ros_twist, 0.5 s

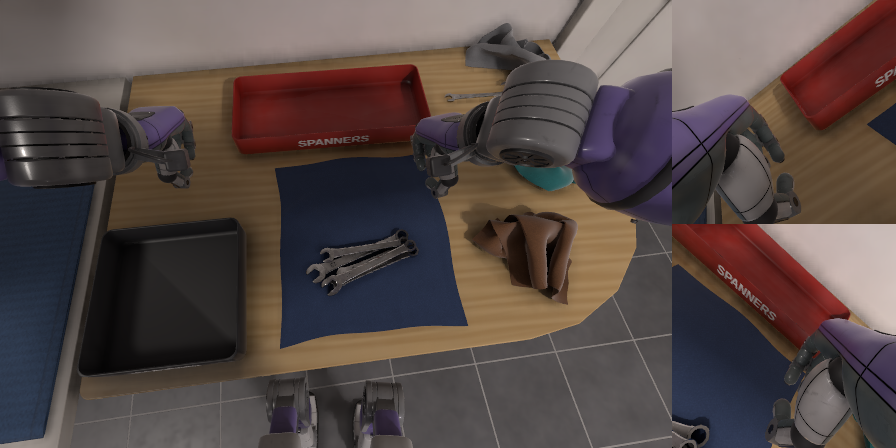R 421 -136 73, -14 -4 -99, 96 26 -14, 9, tips 18 30 106, 17 65 108, 7 43 74, -10 40 66. L 431 215 87, 0 0 -100, -100 -5 0, 6, tips 18 -32 107, 18 -62 108, 6 -44 74, -10 -40 66. Base. Head 0 66. Camera 159 0 496, 41 0 -91, 0 -100 0

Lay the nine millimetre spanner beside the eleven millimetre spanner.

right_twist: {linear: {x: 0.162, y: -0.111, z: 0.004}, angular: {x: 0.03, y: -0.09, z: -0.14}}
right_gripper: {position: 0.009}
right_thumb: {thumb_x: 0.000, thumb_y: 0.000, thumb_z: 0.000}
right_index: {index_x: 0.000, index_y: 0.000, index_z: 0.000}
right_middle: {middle_x: 0.000, middle_y: 0.000, middle_z: 0.000}
right_ring: {ring_x: 0.000, ring_y: 0.000, ring_z: 0.000}
left_twist: {linear: {x: 0.000, y: 0.000, z: 0.000}, angular: {x: 0.00, y: 0.00, z: 0.00}}
left_gripper: {position: 0.006}
left_thumb: {thumb_x: 0.000, thumb_y: 0.000, thumb_z: 0.000}
left_index: {index_x: 0.000, index_y: 0.000, index_z: 0.000}
left_middle: {middle_x: 0.000, middle_y: 0.000, middle_z: 0.000}
left_ring: {ring_x: 0.000, ring_y: 0.000, ring_z: 0.000}
cmd_vel: {linear: {x: 0.000, y: 0.000}, angular: {z: 0.000}}
head: {pan: 0.00, tilt: 0.00}
